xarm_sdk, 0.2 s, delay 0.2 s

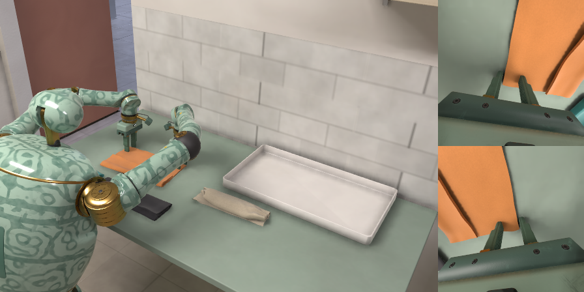R 654 -111 14, -8 -1 -100, 99 6 -8, 35. L 631 143 14, -8 0 -100, -99 -11 8, 35. Base. Camera -521 -1063 972, 72 48 -50, 56 -83 2
right.set_servo_cartesian([654.2, -111.5, 14.1, -175.4, 0.0, 93.7])
right.set_gripper_position(268)
left.set_servo_cartesian([631.2, 143.5, 14.1, 175.6, 0.6, -83.9])
left.set_gripper_position(267)
base.move(0.0, 0.0, 0.0)

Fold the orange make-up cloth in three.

right.set_servo_cartesian([649.8, -112.2, 11.3, -175.2, -0.1, 93.8])
right.set_gripper_position(174)
left.set_servo_cartesian([626.5, 142.7, 11.3, 175.6, 0.5, -83.9])
left.set_gripper_position(197)
